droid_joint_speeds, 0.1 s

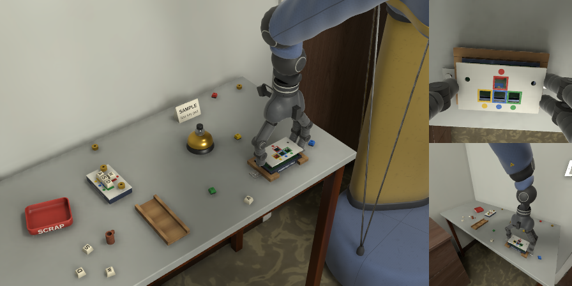R joints 103 19 129 136 49 -20 5, 283 -569 46, 1 0 -100, -54 84 0, 103, tips 0 -64 177, 15 62 178, -15 62 178. Torso joints 779. Camera 1293 -825 919, -77 7 -64, 9 100 0

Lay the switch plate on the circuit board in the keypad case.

[-0.07, 0.05, 0.07, -0.02, 0.02, -0.11, -0.03, 0.42, 0.000, 0.000, 0.000, 0.000, 0.000, 0.000, 0.000, 0.000, 0.000, 0.000]
